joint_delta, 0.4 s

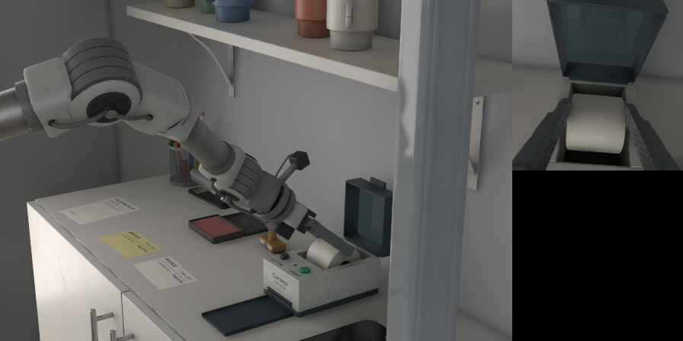R joints 115 67 39 80 48 -22 101, 0 -762 955, 0 -78 -63, -100 0 0, 64. Torso joints 378. Camera -1090 57 1532, 81 -49 -31, -52 -85 -1

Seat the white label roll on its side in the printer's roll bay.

R501515504494482496507492
